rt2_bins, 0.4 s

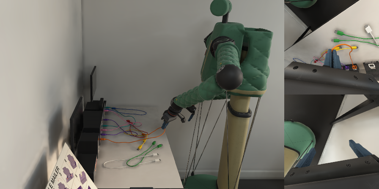R 246 -225 -5, 33 -15 -93, 68 -65 35, 110. L 416 361 136, 36 -26 -90, 58 82 0, 4. Base. Camera 413 2043 889, 9 -95 -31, -99 -11 4

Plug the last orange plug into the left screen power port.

0 128 128 128 128 128 128 0 151 111 165 129 129 144 243 128 128 128
